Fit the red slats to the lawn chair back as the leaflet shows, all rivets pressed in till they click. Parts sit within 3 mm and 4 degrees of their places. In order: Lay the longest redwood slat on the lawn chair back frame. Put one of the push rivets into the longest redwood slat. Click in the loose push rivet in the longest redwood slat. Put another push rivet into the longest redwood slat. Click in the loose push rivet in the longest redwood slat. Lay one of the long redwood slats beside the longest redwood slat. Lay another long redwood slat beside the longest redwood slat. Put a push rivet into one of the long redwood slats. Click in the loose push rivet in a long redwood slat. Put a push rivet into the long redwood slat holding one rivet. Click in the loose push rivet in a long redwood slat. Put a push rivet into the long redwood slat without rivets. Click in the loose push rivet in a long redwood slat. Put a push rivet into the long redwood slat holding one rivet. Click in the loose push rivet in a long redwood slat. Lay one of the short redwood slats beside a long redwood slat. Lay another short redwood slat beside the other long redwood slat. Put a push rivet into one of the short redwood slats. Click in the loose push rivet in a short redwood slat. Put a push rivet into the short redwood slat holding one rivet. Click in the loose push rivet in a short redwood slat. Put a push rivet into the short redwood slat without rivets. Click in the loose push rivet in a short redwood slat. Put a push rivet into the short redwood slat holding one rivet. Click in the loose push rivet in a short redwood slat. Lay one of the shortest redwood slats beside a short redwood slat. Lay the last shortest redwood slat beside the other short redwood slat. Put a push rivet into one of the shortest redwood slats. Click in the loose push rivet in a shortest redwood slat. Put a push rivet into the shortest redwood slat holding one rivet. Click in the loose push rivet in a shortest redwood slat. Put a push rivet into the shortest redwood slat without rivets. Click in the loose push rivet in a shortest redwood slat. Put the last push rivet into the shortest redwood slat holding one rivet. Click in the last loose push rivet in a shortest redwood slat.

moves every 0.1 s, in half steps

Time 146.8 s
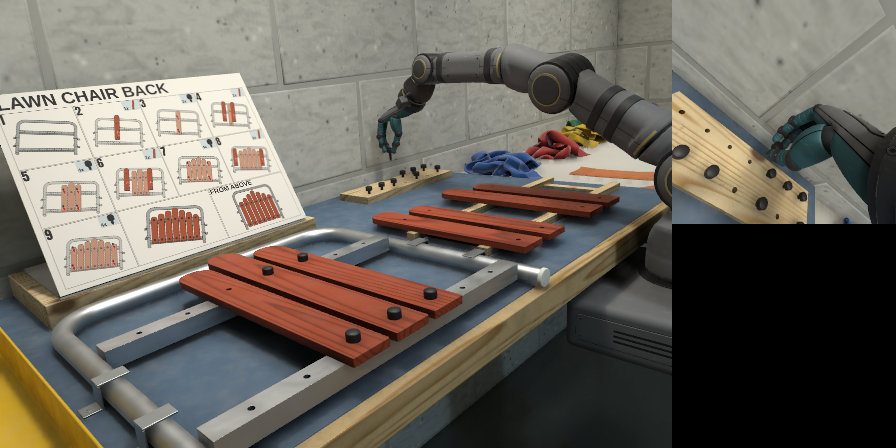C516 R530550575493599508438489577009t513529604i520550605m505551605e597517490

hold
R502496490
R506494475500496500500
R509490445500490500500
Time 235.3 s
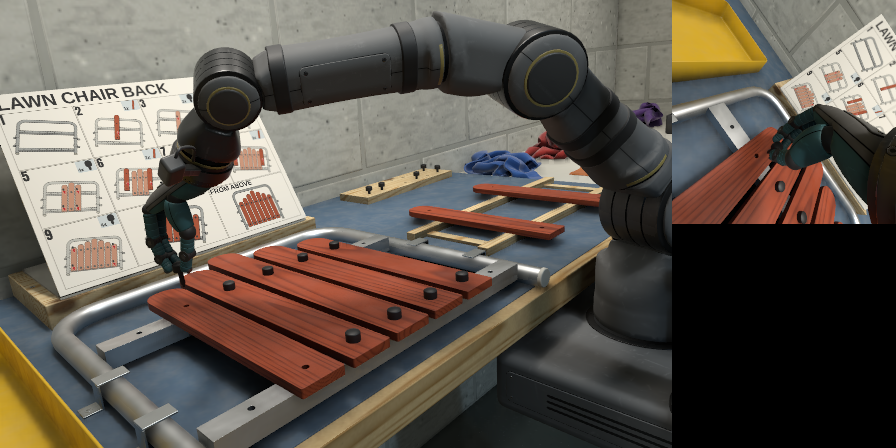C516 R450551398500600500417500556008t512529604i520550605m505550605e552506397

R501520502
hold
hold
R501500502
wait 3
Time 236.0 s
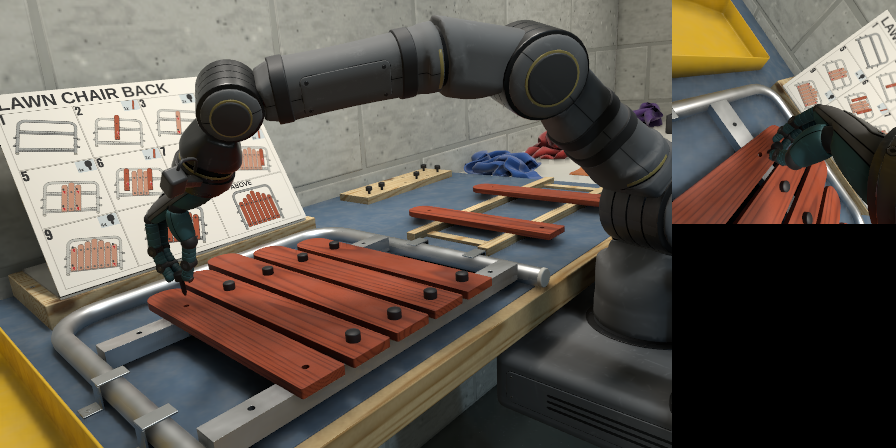C516 R450554398500600500417500556008t512529604i520550605m505550605e552506397

hold
R502502499
R501506497498500501500
R501510497
R501512497
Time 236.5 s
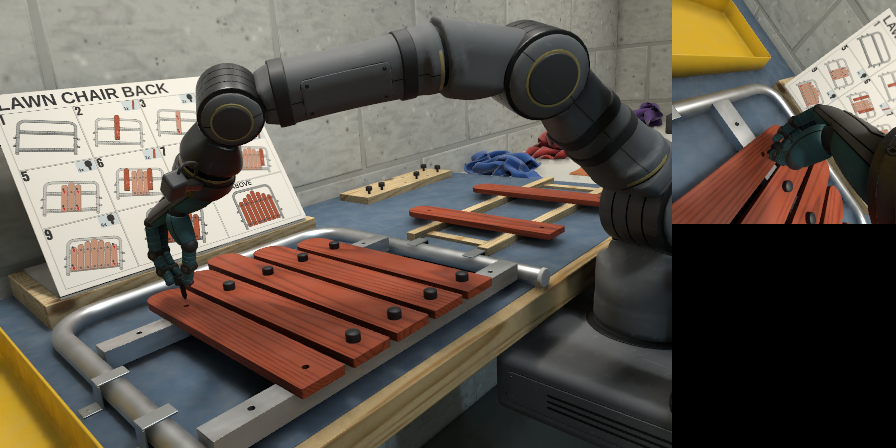C516 R450555397500600500417500556008t512529604i520550605m505550605e552506397

R502514499
R502514499
R501514502
R501514502
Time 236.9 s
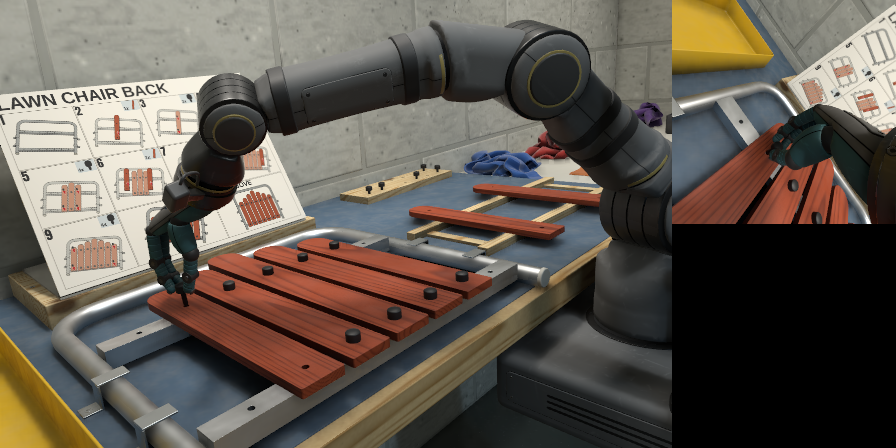C516 R450557397500600500417500556008t512529604i520550605m505550605e552507396

R501514502
R501514502
R501514502
R501512502
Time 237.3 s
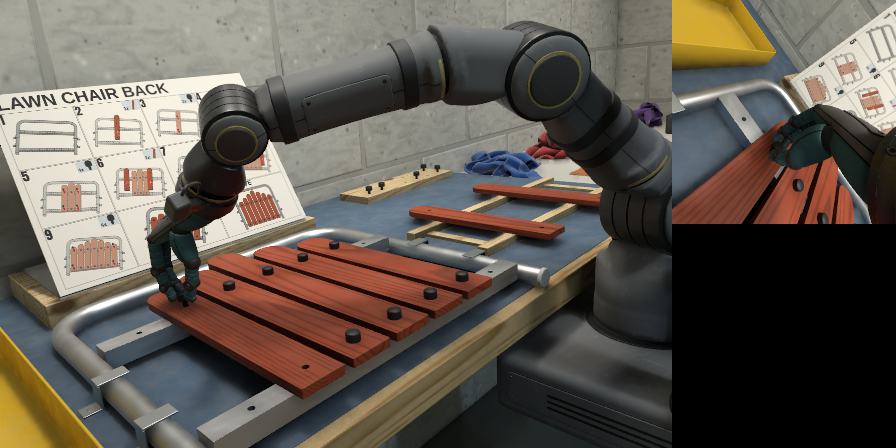C516 R450560397500600500417500556008t512529604i520550605m505550605e552507396

R501508502
hold
hold
Rt502507498m500497499
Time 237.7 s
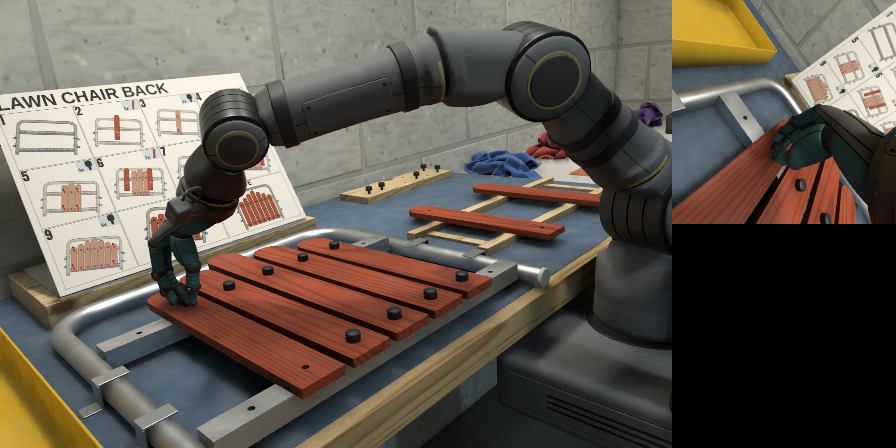C516 R450560397500600500417500556008t512529604i520550605m505550605e552507396

hold
hold
R501498502500498500500t501504499i500498499m500499499
Rt499500500i500499500m500499500
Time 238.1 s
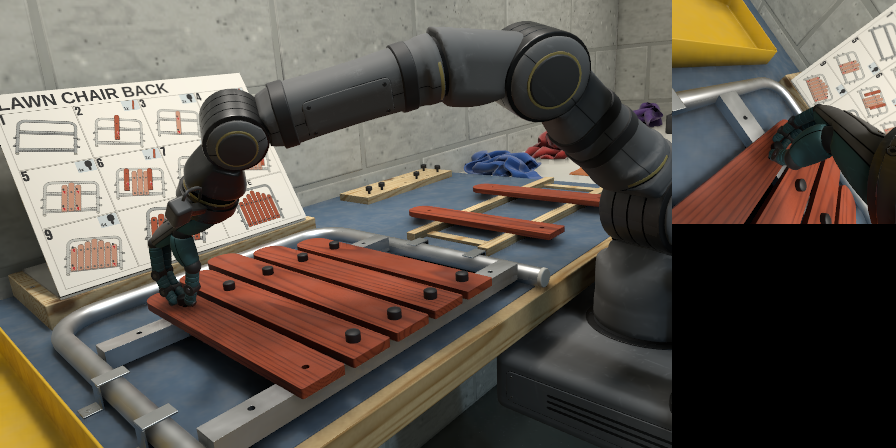C516 R450561397500600500417500556009t513529605i520551605m506550605e552507396

R501496502t499499500i500501500m500501500
R502494504t499498500i500502500m500502500
R500486504t500498500i500503500m500503500
R500478504t500497500i500503500m500503500
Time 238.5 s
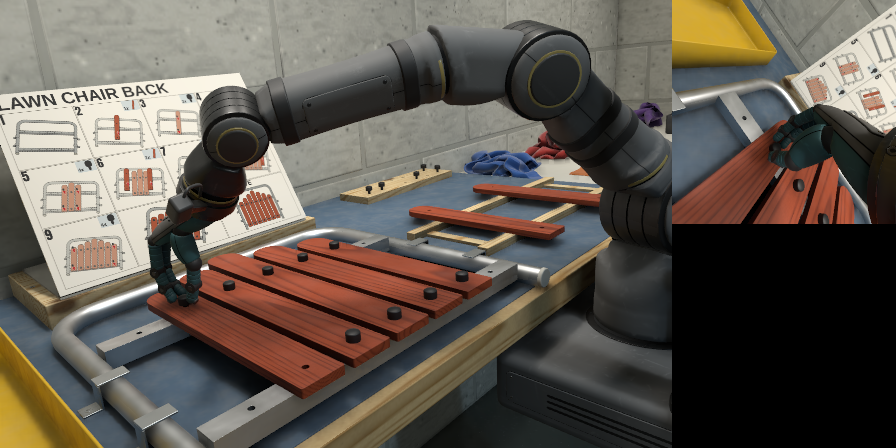C516 R450559397500600500416500555014t512527605i520553605m506553605e552507396

R500480504t500496500m500503500
hold
hold
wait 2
Rt500507500i500495500m500495500
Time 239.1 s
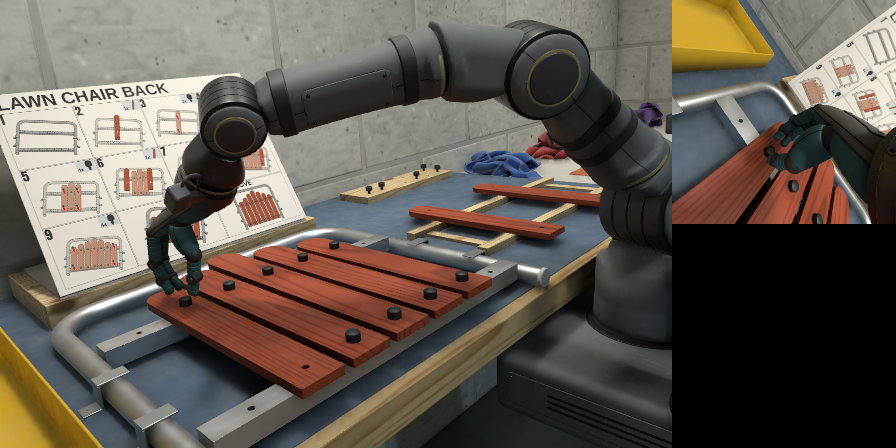C516 R450557397500600500416500555019t512523605i520555605m506555605e552506396

R498500501
R498502501i500494500m500495500
R498504501t500506500i500494500m500494500
R501506502t500506500i500494500m500495500
